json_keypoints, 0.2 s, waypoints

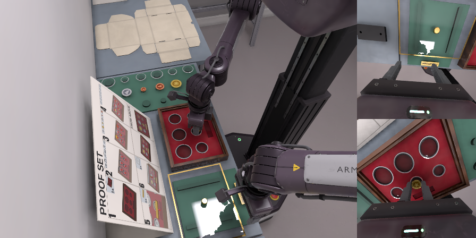R 317 -1 46, 0 -1 -100, -56 -83 0, 25. L 314 308 99, 0 0 -100, -15 -99 0, 81. Base. Camera 562 462 822, -21 -55 -81, -93 37 -1
{"right": {"points": [317.0, -0.6, 166.0, 329.8, 17.4, 45.9, 304.3, -20.2, 46.2]}, "left": {"points": [313.5, 308.5, 218.9, 306.1, 257.9, 99.1, 321.0, 357.8, 98.6]}, "base": [0.0, 0.0, 0.000]}

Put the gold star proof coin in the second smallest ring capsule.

{"right": {"points": [317.7, -1.1, 164.5, 327.7, 12.8, 44.4, 307.7, -16.6, 44.6]}, "left": {"points": [313.5, 308.4, 218.8, 306.2, 257.9, 99.0, 321.2, 357.8, 98.6]}, "base": [0.0, 0.1, 0.000]}
